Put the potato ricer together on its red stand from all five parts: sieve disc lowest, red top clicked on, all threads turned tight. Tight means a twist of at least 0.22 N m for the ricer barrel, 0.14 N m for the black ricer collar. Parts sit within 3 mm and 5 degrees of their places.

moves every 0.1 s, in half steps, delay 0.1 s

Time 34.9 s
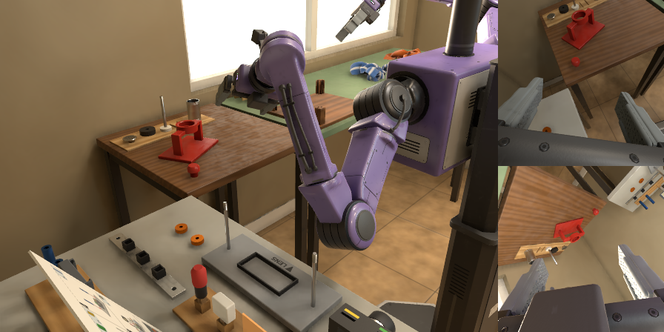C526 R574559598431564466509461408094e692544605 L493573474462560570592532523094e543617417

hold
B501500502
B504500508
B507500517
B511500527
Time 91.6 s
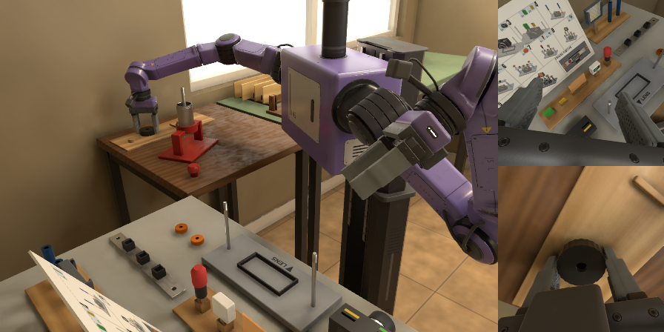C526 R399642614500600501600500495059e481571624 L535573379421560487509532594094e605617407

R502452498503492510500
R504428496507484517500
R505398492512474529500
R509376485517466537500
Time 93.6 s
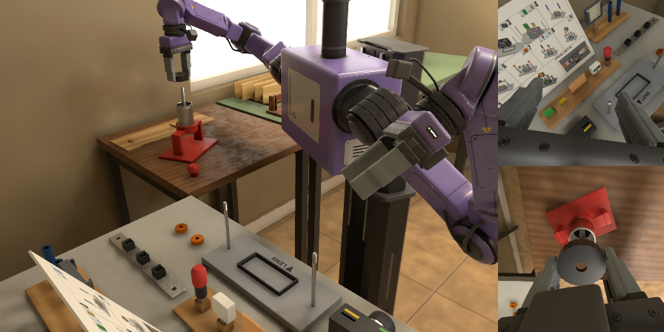C526 R443584576499600501556500583059e495563632 L534573379421560487509532594094e605617407

hold
hold
hold
R500506502
R500512502
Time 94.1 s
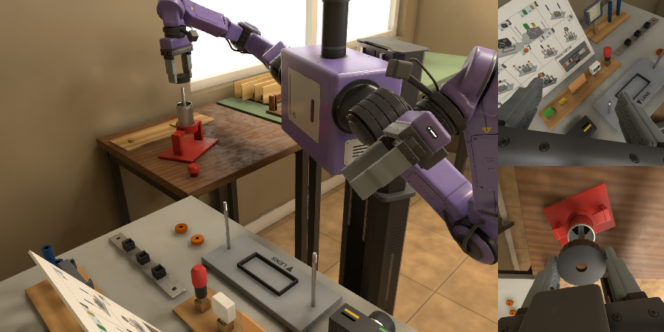C526 R443584576500600501556499583059e495563632 L535573379421560487509532594094e605617407

R502522502498500500500
R502530502
R502534500
R500534500
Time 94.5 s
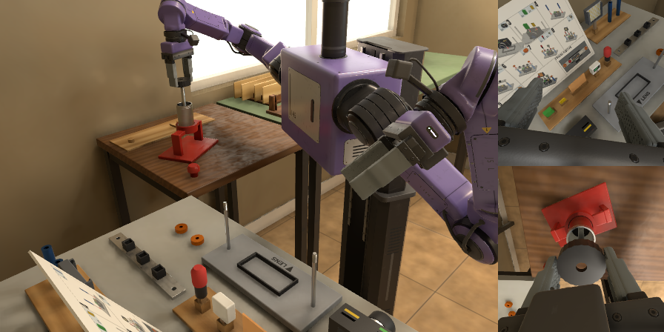C526 R443589576500600500556500583059e496565633 L535573379421560487509532594094e605617407

R500530500
R500532500
R502538500
R500544500
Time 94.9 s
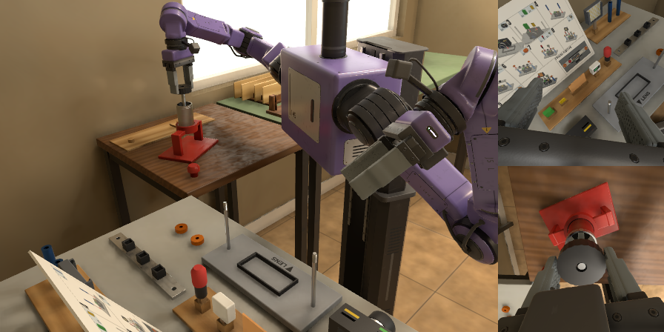C526 R443595576500600500556500583059e497568634 L535573379421560487509532594094e605617407

R500544500
R500540500
R500534500
R500526500
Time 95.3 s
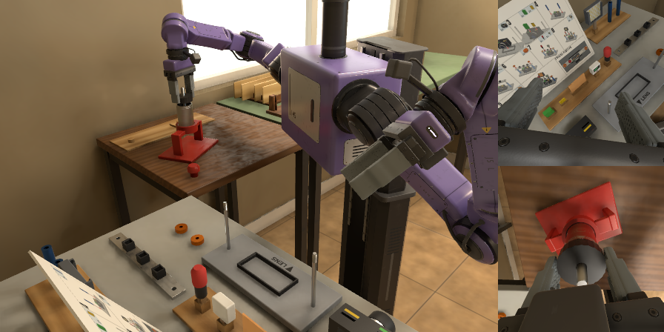C526 R443601576500600500556500583059e498570635 L534573379421560487509532594094e605617407

R500518500
R500512500
hold
R500504500500504500500
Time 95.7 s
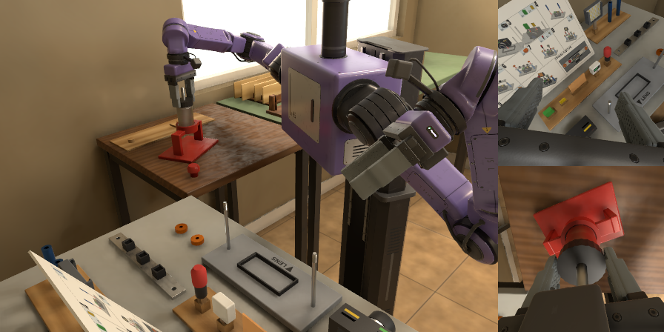C526 R443604576500600500556500583059e498571635 L535573379421560487509532594094e605617407

R500506502500522500500
R500506502500548500500
R500506502500584500500
R500506502500612500500
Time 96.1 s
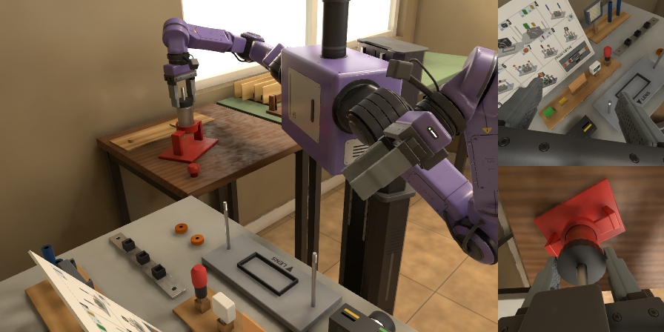C526 R443604576500600500574500568059e499571635 L535574379421560487509532594094e605617407

R500506502500628498500
R500506502500634498500
R500506500500636498500
R502506500500638500500
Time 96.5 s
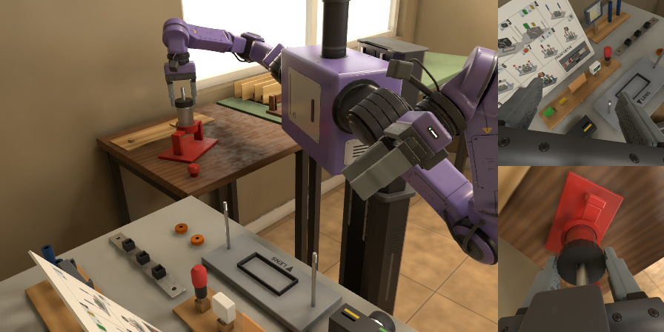C526 R444604576500600500600500507059e499571635 L535573379421560487509532594094e605617407

R502506500500638500500
R502506500500636498500
R502506500500636498500
R502506500500636498500
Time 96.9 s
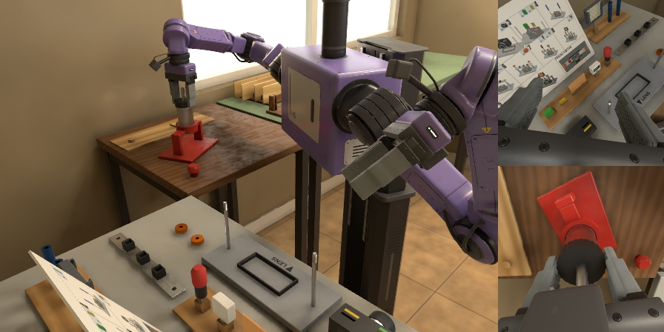C526 R444604576500600500574500432059e499572635 L535573379421560487509532594094e605617407

R502506500500638498500
R502506500500638498500
R502506500500636498500
R502506500500636498500
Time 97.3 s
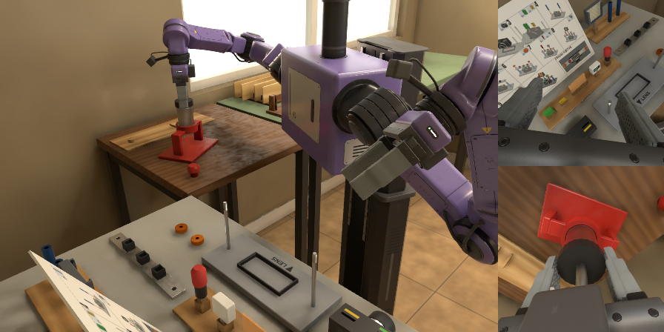C526 R444604576500600500491500400059e498571635 L535573379421560487509532594094e605617407

R500506500498636498500
R500506500498638500500
R500506500500636500500
R500506500500636500500
